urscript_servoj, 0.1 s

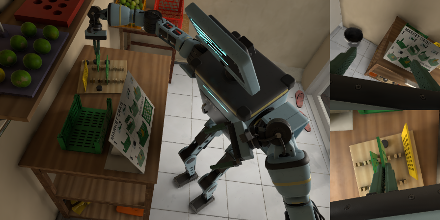R joints 137 82 -115 51 -60 93 -95, 416 -682 206, 20 39 -90, 90 -44 1, 4. L joints 103 60 -22 141 95 -94 -121, 365 209 444, 66 -45 -61, -42 -88 20, 110. Torso joints 436. Base. Camera 776 458 1145, -40 -50 -77, -85 52 10
servoj([2.3880, 1.4263, -2.0126, 0.8875, -1.0475, 1.6157, -1.6557]) # right
rq_move(246) # right
servoj([1.7931, 1.0393, -0.3776, 2.4664, 1.6661, -1.6406, -2.1038]) # left
rq_move(0) # left
set_torso([0.436])
set_base([0.000, 0.000, 0.0000])

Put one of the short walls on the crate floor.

servoj([2.4384, 1.3805, -1.9643, 0.8489, -1.0890, 1.6672, -1.5424]) # right
rq_move(254) # right
